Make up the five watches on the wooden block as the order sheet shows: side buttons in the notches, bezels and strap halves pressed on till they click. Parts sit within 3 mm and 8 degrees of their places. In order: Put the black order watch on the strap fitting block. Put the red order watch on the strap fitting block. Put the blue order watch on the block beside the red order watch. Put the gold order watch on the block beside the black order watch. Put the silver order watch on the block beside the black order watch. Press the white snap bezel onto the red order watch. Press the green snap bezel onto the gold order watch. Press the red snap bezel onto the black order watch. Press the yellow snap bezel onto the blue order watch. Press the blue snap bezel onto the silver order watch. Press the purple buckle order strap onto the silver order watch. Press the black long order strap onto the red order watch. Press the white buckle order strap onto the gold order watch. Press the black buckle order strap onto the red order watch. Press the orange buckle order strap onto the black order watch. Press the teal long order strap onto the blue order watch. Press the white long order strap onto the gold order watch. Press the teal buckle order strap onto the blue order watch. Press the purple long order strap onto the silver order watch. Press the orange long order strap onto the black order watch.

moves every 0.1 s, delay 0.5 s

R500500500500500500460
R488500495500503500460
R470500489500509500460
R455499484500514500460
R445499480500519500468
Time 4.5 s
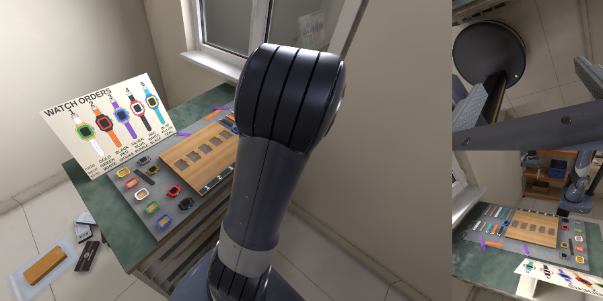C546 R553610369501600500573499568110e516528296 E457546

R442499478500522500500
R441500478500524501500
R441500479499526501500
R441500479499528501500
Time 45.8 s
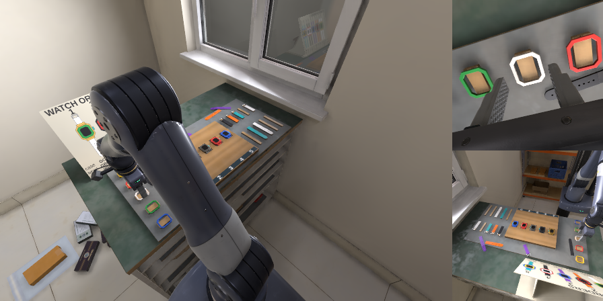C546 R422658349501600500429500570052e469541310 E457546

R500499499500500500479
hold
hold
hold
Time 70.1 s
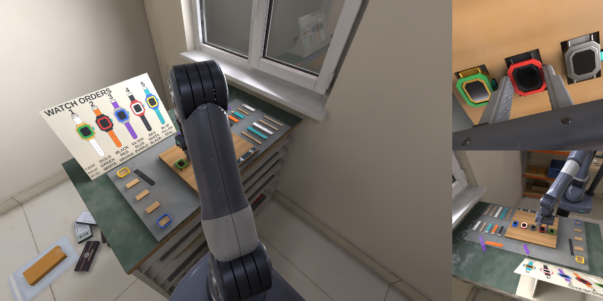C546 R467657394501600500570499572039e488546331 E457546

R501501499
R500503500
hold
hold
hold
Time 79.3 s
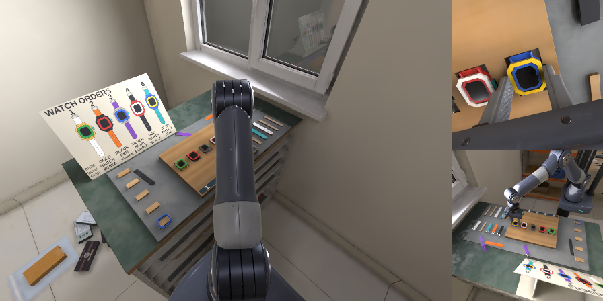C546 R501657429500600500571500571039e504564351 E457546

R500500499
R500502499
hold
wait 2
R500499499500500500514
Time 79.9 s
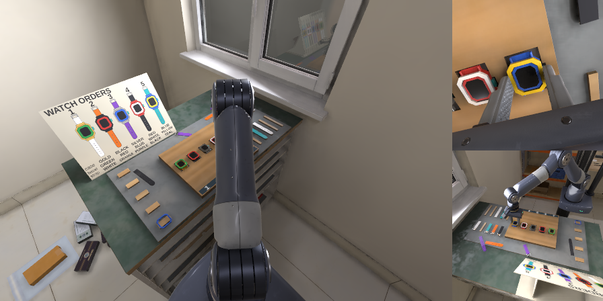C546 R502656428500600500571500571039e504564351 E457546

R500499499500500500513
hold
hold
hold
hold
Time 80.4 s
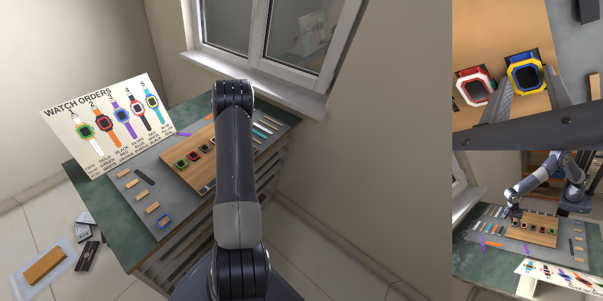C546 R502657428500600500571500571039e504564351 E457546

R499489497
R496481490500498500500
R486484471500491500500
R477494452500484500500
R472498442500480500500
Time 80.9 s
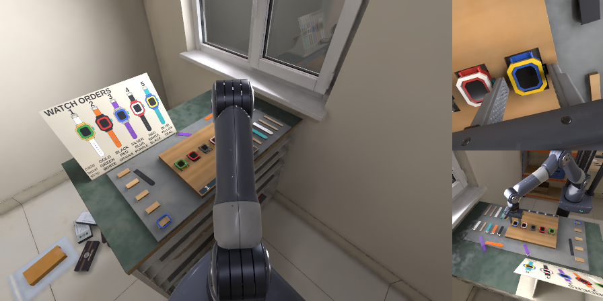C546 R502657428500600500571500571052e504564351 E457546

R472499440500477500500
R472499441500475500500
R472499440500473500500
R472500440499472500500
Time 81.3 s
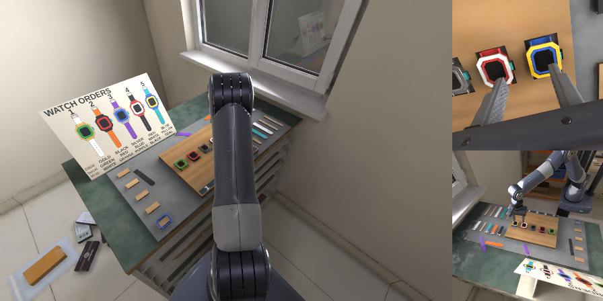C546 R497652420500600500564500577052e503557346 E457546

R472500440499471501500
R471499440499470501500
R472499441499471500500
R472499441500471500500
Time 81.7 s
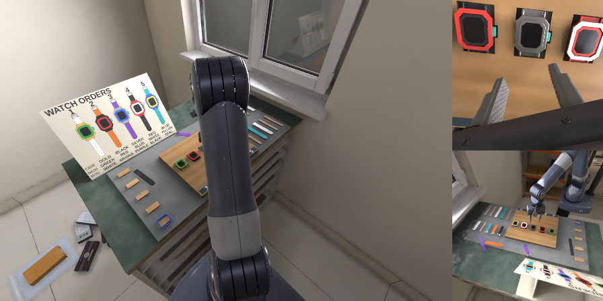C546 R485652394500600501533499595052e498543330 E457546

R472499442500472501500
R472500441499474501500
R472500443499476500500
R474499447499479500500
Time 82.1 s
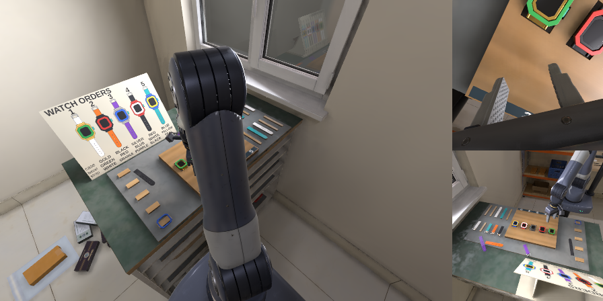C546 R472652368500600500488500599052e494534314 E457546

R478500454499483500500
R482501464499488501500
R487502475499492501500
R493502486
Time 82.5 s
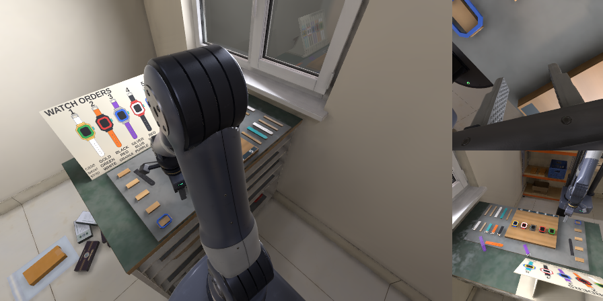C546 R459652343500600501449500586052e492530300 E457546

hold
hold
hold
hold
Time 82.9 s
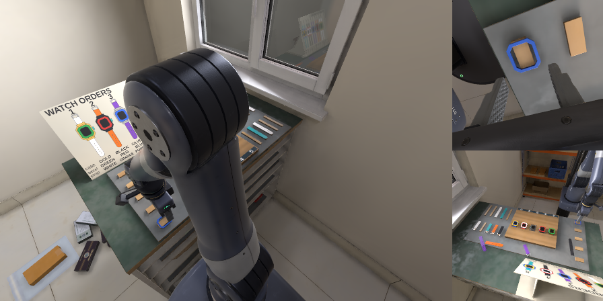C546 R450652325500600501431500572052e491528291 E457546

hold
R500500501
hold
R500500501
